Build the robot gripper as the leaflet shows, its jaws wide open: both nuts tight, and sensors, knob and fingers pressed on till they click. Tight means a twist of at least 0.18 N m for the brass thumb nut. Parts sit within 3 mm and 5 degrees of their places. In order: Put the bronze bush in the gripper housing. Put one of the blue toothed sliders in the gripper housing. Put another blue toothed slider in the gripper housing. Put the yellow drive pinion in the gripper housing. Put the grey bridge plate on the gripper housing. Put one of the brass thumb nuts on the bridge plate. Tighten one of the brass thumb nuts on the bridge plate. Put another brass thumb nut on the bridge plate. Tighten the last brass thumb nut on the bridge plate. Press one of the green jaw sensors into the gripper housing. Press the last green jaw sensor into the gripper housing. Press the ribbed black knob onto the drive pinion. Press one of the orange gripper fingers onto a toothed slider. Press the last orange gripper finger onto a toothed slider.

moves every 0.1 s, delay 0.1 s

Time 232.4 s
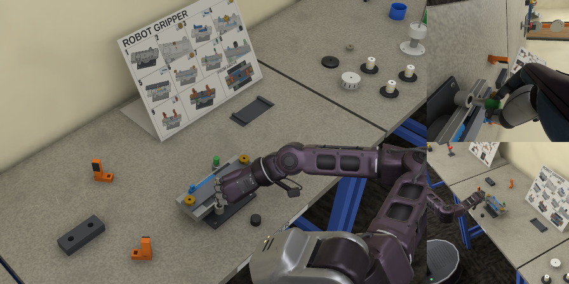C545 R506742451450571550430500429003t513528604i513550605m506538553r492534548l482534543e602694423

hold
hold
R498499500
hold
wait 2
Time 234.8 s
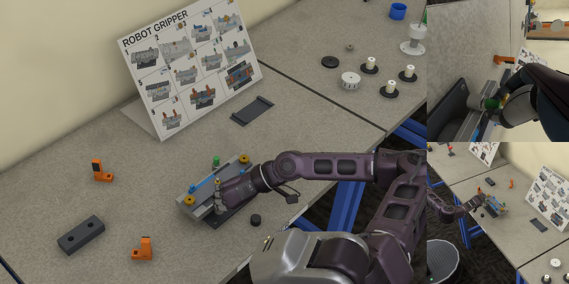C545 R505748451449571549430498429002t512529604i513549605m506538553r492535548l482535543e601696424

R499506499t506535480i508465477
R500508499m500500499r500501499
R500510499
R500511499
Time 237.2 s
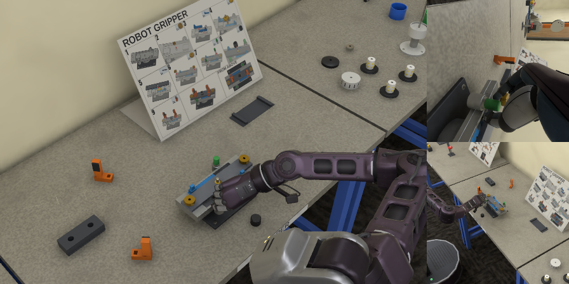C545 R505748452449571548430498429014t512521604i513558605m506536555r492535549l482534545e601696424

R499481499i500499500m499500505r500499505l501499503
R499477499m500500504
R499478499m500500502r500500503
R499483498m500500502l500500501
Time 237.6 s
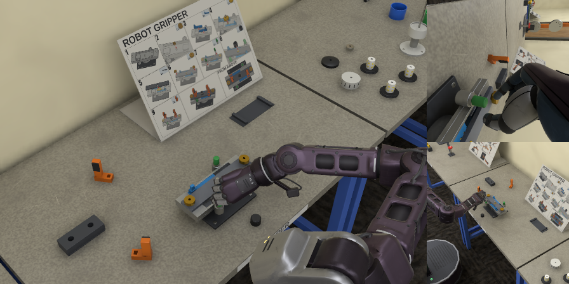C545 R505741452449571549430498429014t512521604i513558606m505536561r492533554l482532548e602694423

R499491499m500500501l500500501
hold
R499499499l500500501
hold
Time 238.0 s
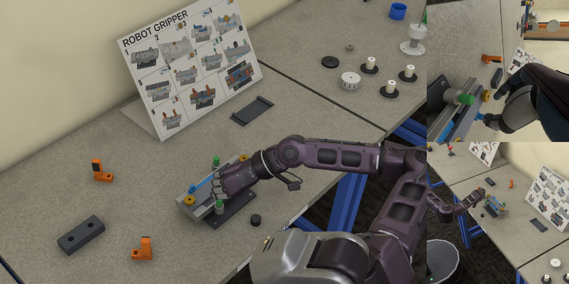C545 R505737451449571548430498429014t512521604i513558605m505536562r492534555l482532550e602693423

hold
R507499497500502500500t500494500i500506500
R517499494500504500500
R530498489501507500500i500505500
R539497485501509500500e531473472
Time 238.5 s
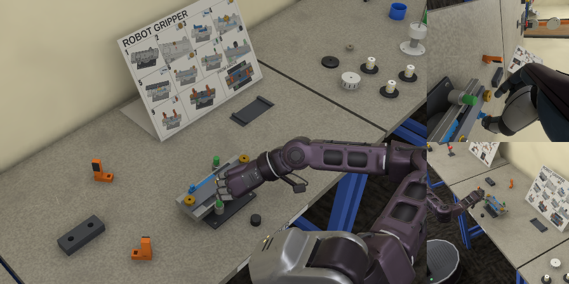C545 R510737450451571550427498431021t512516604i513563606m505536562r492534555l482532550e605691421

R546499483501511499500e533472465
R546503484501511499500e531476463
R534516488500508499500e520487475
R518527494500505500500
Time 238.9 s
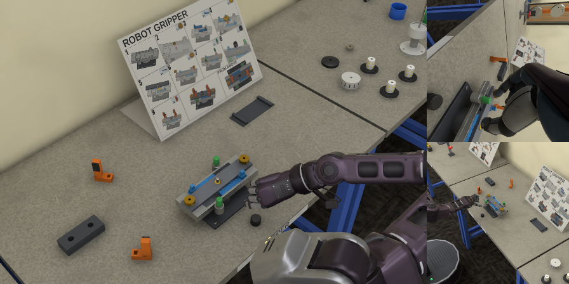C545 R528737445459570558418500442022t512515604i513564606m505536562r492534555l482532550e617680409

R505536499
R499537502
R498531502
R498522501
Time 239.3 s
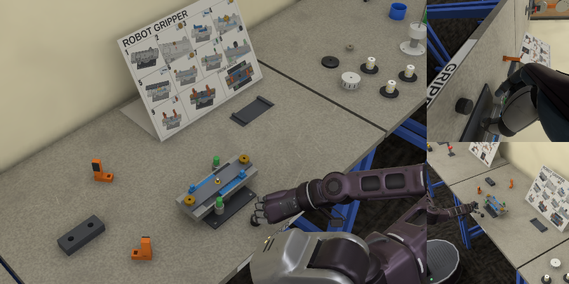C545 R530751444460570559417499445023t512515604i513564606m505536562r492534555l482532550e618684408

R499511500
R499504499500500499500
hold
hold
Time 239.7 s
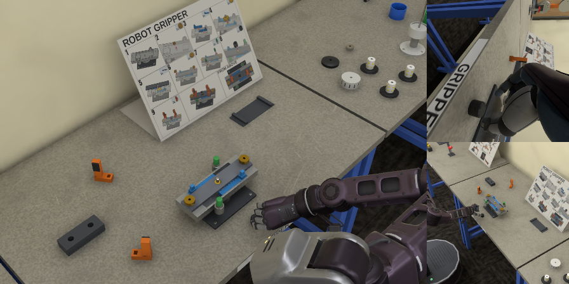C545 R530755445461571559417500445023t512515604i513564606m505536562r492534555l482532550e617687410

hold
R497505503
R494509506
R493512508
R493512507
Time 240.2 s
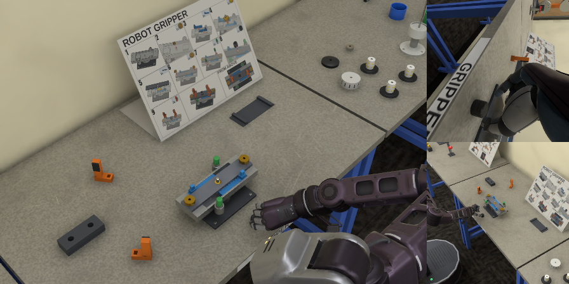C545 R530757446461571559417500444023t512515604i513564606m505536562r492534555l482532550e616689411

R495510506
R495508504
hold
R498501500
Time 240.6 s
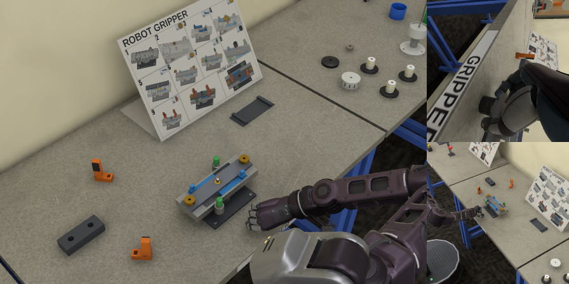C545 R528761449461571559417500444023t512515604i513564606m505536562r492534555l482532550e613692414

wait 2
Rt501505501i500494500
R500499500
Rt500505500i500494500
Rt500506500i500494500
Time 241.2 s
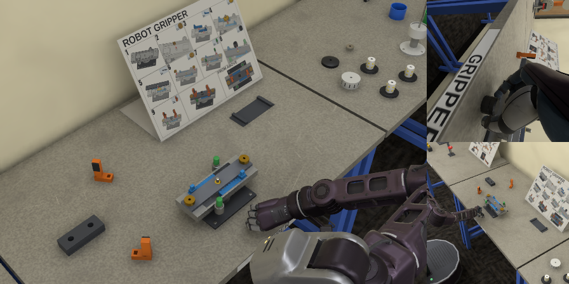C545 R527762449461571559417500444017t513518605i513560606m505536562r492534555l482532550e613692414

Rt500506500i500494500
Rt500501499i500497499
Rt500505498i501493498
Rt501510497i502489497m500500498r500500498l500500498
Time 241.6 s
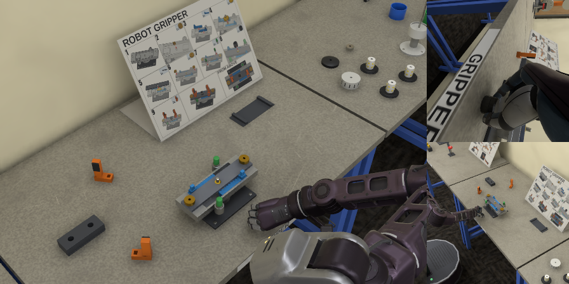C545 R528762449461571559417500444013t512521605i512556606m505536562r492534555l482532550e613692414

Rt501513497i502488497m500500497l501500498
Rr500500497
Rt501513497m500500497l501501498
Rr500500498
Rm500500497r500500498l500500498
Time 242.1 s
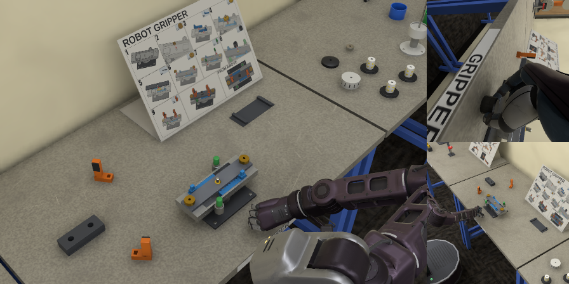C545 R528762449461571559417500444011t512522604i513555605m506536557r492534551l483533546e613692414

hold
Rm500500497r500500498l500500498
hold
Rm500500498r500500498l500501498
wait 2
R499493499m500501499r499501499l500501499
R499485499
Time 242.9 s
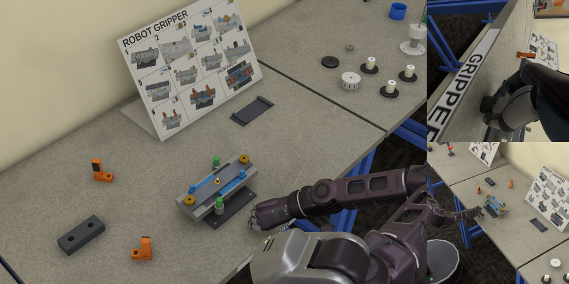C545 R528762449461571559417500444011t512522604i513555605m506536554r492533548l482534544e613692414

R499473499
R499463499
R498452499t502513497r500501499
R495448502500499500500
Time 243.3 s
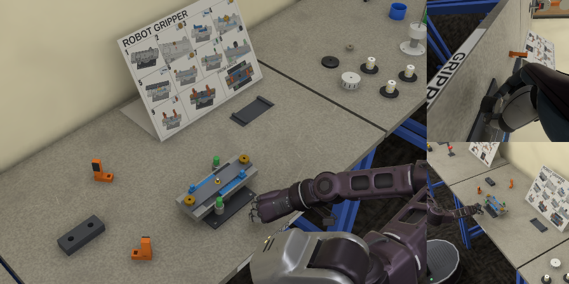C545 R528753449461571559417500444012t512522604i513555605m506537553r491534548l482535543e615688412

R483457513500496500500
R469472524500493500500
R459487533500490500500
R456496536500489500500
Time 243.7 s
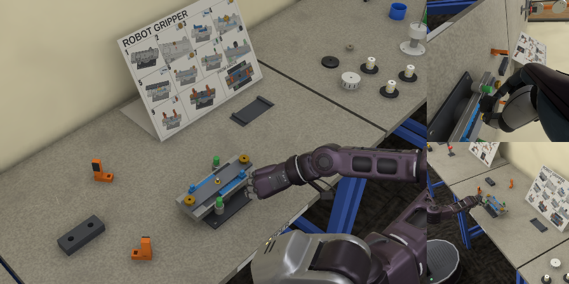C545 R520736455457571556421500439012t513522604i513555606m506537553r491535547l482535543e610688417

R459503532500490500500
R466509526501492501500
R480514515501495500500
R492516506501498500500
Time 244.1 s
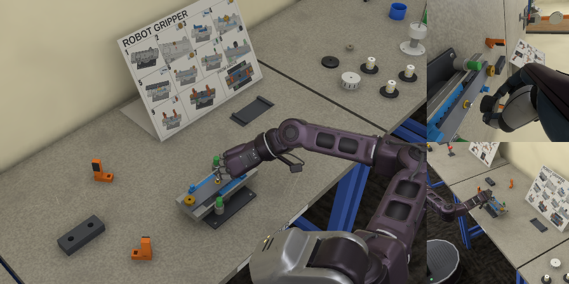C545 R505738467450571550429500429012t513522604i513555606m506537553r491535547l482535543e596695427

R499511500
hold
hold
R500500499
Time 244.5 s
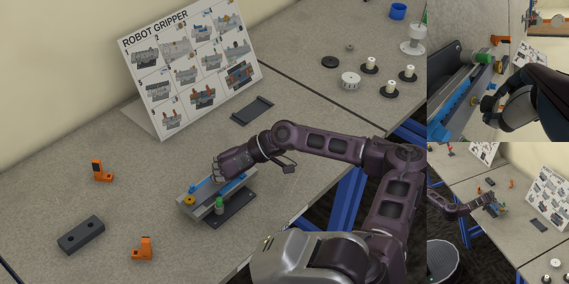C545 R505741468450571550430500429012t513522604i513555606m506537553r491535547l482535543e595696427

hold
R500501499
R500502499
R500504499
R499506499
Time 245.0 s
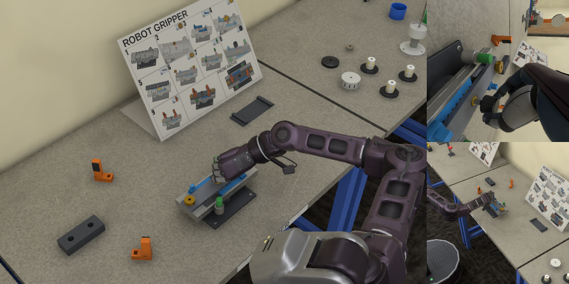C545 R505742468450571550430500429012t513522604i513555606m506537553r491535547l482535543e595696427

R499507499
R499507499
R500505499
R500503499
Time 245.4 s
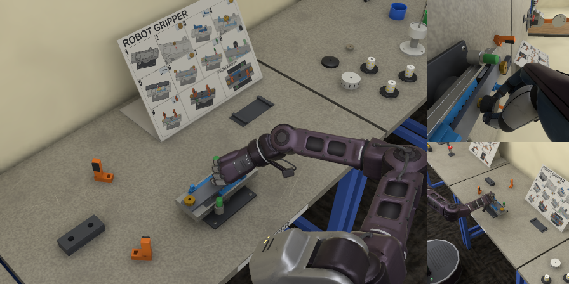C545 R505745468450571550430500429012t513522604i513555606m506537553r491535547l482535543e594697427

hold
hold
hold
Rt501516495i502484494r500501500
R500501499t503527490i505473488m500500501r500501501l500500501
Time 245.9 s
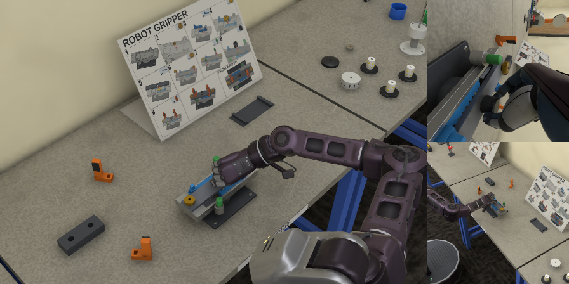C545 R505745468450571550430500429012t513522604i513555606m506537553r491535547l482535543e594698427

R500502499t504537482i507465480
R499504499t505537481
R499506499t506537481i508464479m500501500r500500499l500500499
R499508499m500501499
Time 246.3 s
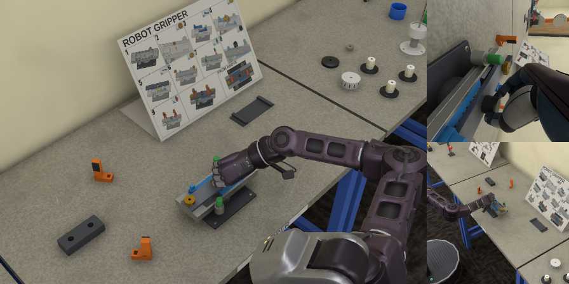C545 R505746468450570550430500429009t510524604i513555605m506537554r492536548l482535543e594698427

R499509499
R499510499
R499510500
R499509500
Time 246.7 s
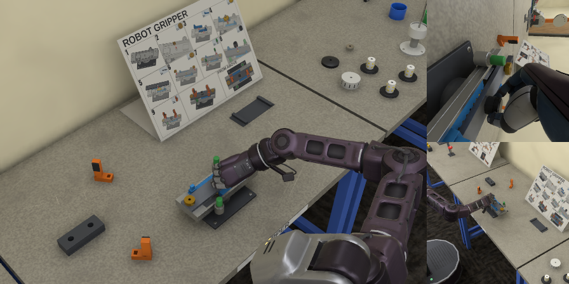C545 R505747468449570550430500429009t507524604i513554605m506538553r492536547l481535543e594698427

Rt512536482
R499507500
R499503500
R499499500
R499496500t512536481i508464480
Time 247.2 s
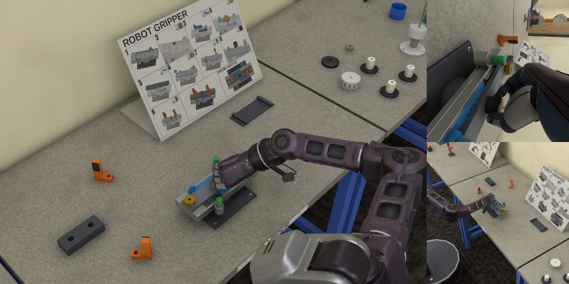C545 R505747468449570550430500429009t508524604i513554605m506538553r492536547l481535543e594698427

R499493499
R499494499
hold
hold
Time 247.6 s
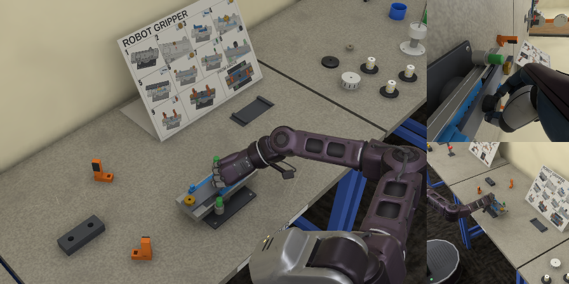C545 R505746468450571550430501429010t512524604i513555605m506538553r492536547l481535543e594698427

R499498498t507528488i505471486
R499499498t502510497i501489497
R500500498t500499500i500501500
Rt500497500i500503500
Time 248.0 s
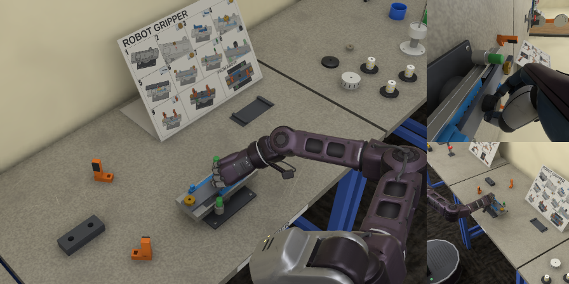C545 R505746468450571550430501429011t512523604i513555605m506538553r492536547l481535543e594698427

Rt500496500i500505500
R500499499t501492500i500509500m500499504r500500503l500500502
R500494499t500494500i499507500m500498506r500499503l500499503
R500488499t500497500i499502500m500498506r500498506l501498505
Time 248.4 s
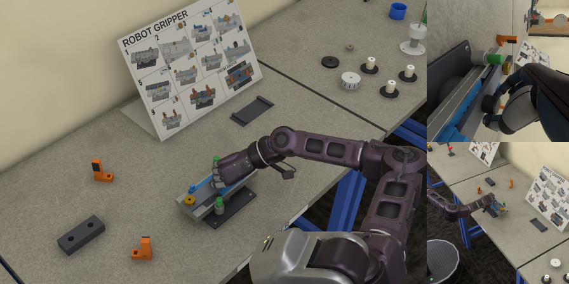C545 R505746468450570550430500429019t512518604i513561606m506538554r492536548l481535543e594698427

R500482498m500500505r500500503l500499502
R499479499m500500504r500500503l500500501
R499480499l500500501
R499483499r500500502
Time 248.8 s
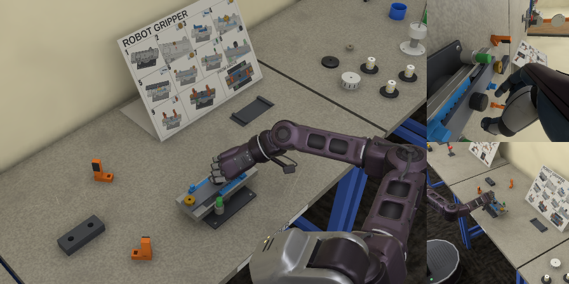C545 R505739468450571550430500429022t512515604i513563606m506536561r492535553l481533547e595696427

hold
R500496499r500500501l501500501
Rl501500501
Rr500499501l500500501
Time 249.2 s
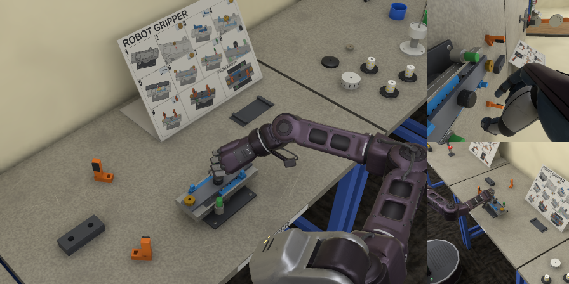C545 R505736468450571550430500429022t512515604i513563606m506536562r492534555l482533549e596695427

Rl500500502
R497500496500498500500t501504500i501495499l500500501
R493499490500496500500t502516497i502483496m500500499r500500498l500500499
R486499482500491499500t501506499i501494499m500501500r500500499l501500500
R479498474500487499500t501517495i502484495m500500498r500500499l500500499
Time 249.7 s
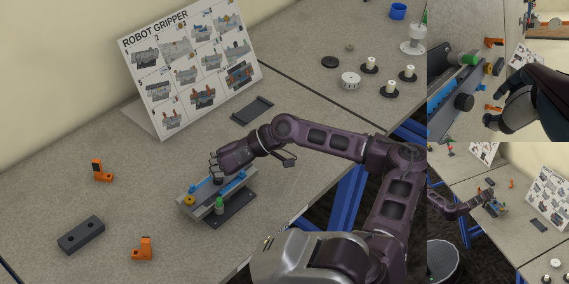C545 R503736466448571548432500426008t513524603i514552603m506536562r492534554l482533549e595696427

R474498468500484499500t499494502i499508502m500500501r500500501l500500501
R472498463499482499500
R471498462499481499500i498511503e476505510
R470498462499480499500e474504510
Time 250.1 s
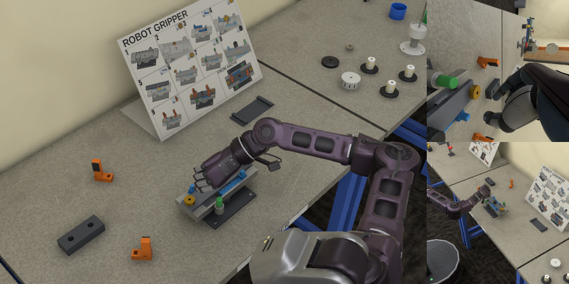C545 R493735453440572535450501413013t513521604i513557605m506536562r492534555l482533550e590698430

R470498462499480499500t500499500
R470499461499481498500
R470499461499481498500
R470500462499481498500
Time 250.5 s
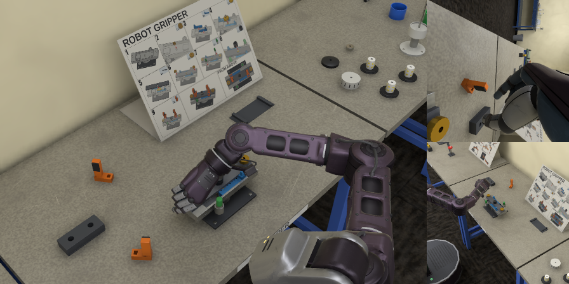C545 R481735438434573518474500403016t513520605i513559606m506536562r492534555l482533550e578700434

R473505467500483499500
R477515475500488500500e473509502
R484522484500492500500e481510500
R491521493e490509499
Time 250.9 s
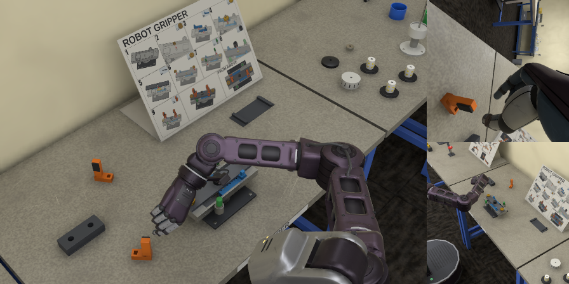C545 R471738426433574504495500400016t513520605i513559606m506536562r492534555l482533550e565703436

R496515497e495507499
R499507499e498502500
hold
hold
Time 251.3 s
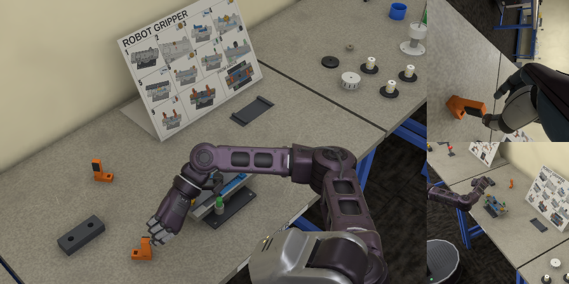C545 R470744425433574502497500400016t513520605i513559606m506536562r492534555l482533550e562706436

hold
hold
hold
R501500499
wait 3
R496505498
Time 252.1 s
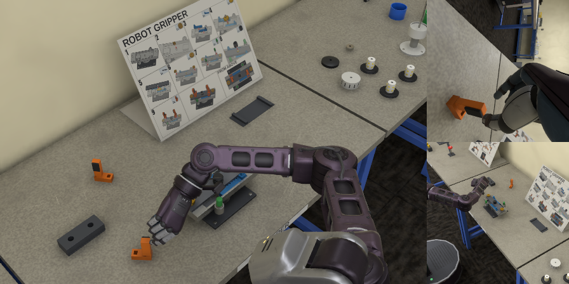C545 R470744425433574502496500400016t513520605i513559606m506536562r492534555l482533550e562706436

R492511498
R489515499
R489515500
R491513499
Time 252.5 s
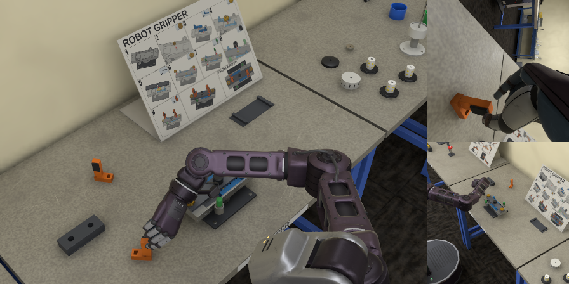C545 R467748425433574502497500400016t513520605i513559606m506536562r492534555l482533550e560708435

R493509499
R496504499
R499501498
hold
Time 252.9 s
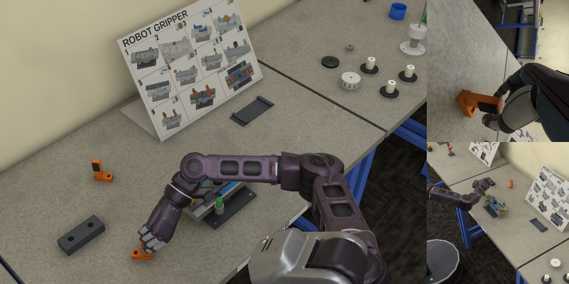C545 R465751425433574502497500400016t513520605i513559606m506536562r492534555l482533550e556710435

hold
R500500499
Rt500505500i500494500
R500500500
R500499500t500505500i500494500
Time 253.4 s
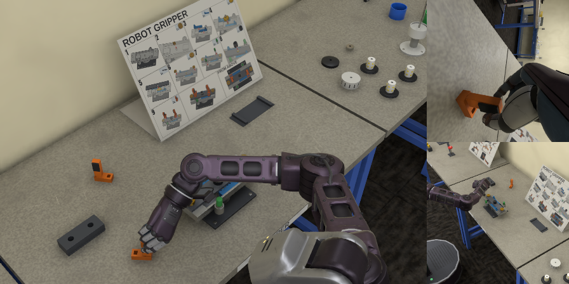C545 R465751425433574502496500400012t513522605i513556606m506536562r492534555l482533550e556710435

Rt500504500i501494500
Rt500504500i501494500
Rt500501499i501497499
Rt501506498i501494497m500500499
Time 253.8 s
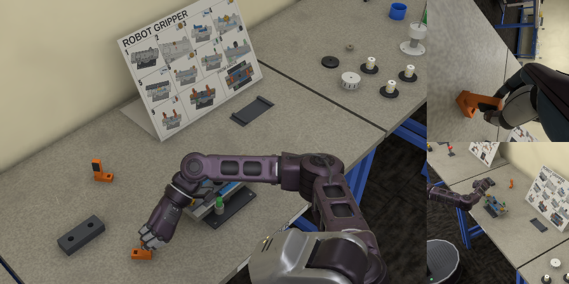C545 R465751425433574502496500400007t513525605i513551606m506536562r492534555l482533550e556710435

Rt501511497i501490496m500500497r500500498l501500498
Rt501513496i501489496
Rm500500497r500500497
Rm500500497l500500498
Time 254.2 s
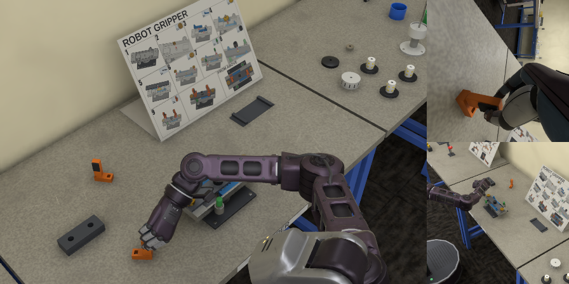C545 R465751425433574502496500400005t513526604i513551605m506536559r492534553l483533548e556710435

Rr500500498
Rt501511497m500500497r500500498l500500498
R500498499
R500493499m500500497r500500498l501501498
R500486499
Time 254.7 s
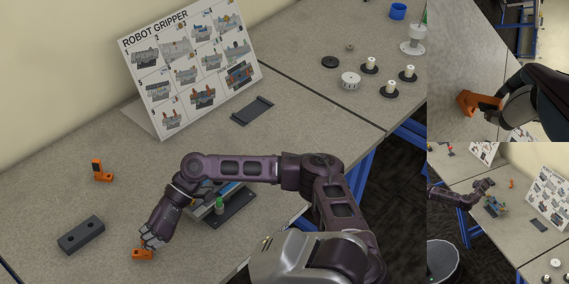C545 R465751425433574502496500400005t513526604i513551605m506537555r492534550l482533545e556710435

R500474499m500500498r500500498l500501498
R500463499
R500453499500501500500e501476505
R502449501500502499500m500501499r500501499l500501499
